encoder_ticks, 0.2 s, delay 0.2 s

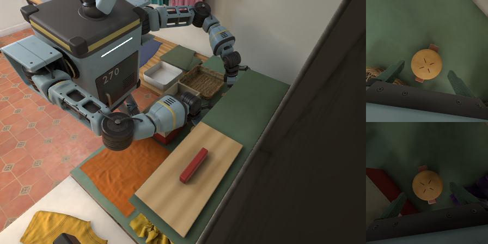R joints 92 8 -96 82 -106 66 -161, 486 63 91, 13 23 -97, 85 -53 -1, 110. L joints 106 58 -114 89 -101 58 -125, 533 414 87, 21 7 -97, 32 -95 1, 110. Torso joints 485. Base. Camera 701 -460 817, -32 55 -78, 86 51 1
3096,2140,958,2981,838,2802,215,110,3249,2704,746,3058,903,2704,623,110,485,0,0,2048

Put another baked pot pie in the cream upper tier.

3045,2101,935,2892,815,2751,181,110,3182,2662,747,2984,892,2647,614,110,485,0,0,2048
